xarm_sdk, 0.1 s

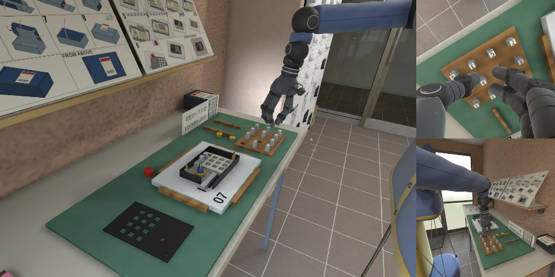R 521 -488 111, 10 9 -99, 54 83 13, 17, tips 0 -20 177, 15 19 178, -15 18 178. Base. Camera 290 493 522, 41 -79 -46, -87 -49 6
arm.set_servo_cartesian([521.3, -488.2, 111.4, 172.2, 2.1, 146.7])
arm.set_gripper_position(92)
arm.move_thumb(0.0, -20.2, 176.9)
arm.move_index(15.2, 19.3, 178.3)
arm.move_middle(-15.2, 18.4, 177.9)
base.move(0.0, 0.0, 0.0)

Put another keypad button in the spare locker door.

arm.set_servo_cartesian([512.5, -507.7, 87.9, 172.7, 2.3, 146.9])
arm.set_gripper_position(91)
arm.move_thumb(0.0, -20.3, 176.9)
arm.move_index(15.2, 19.8, 178.7)
arm.move_middle(-15.2, 18.5, 177.8)
base.move(0.1, 0.0, 0.0)
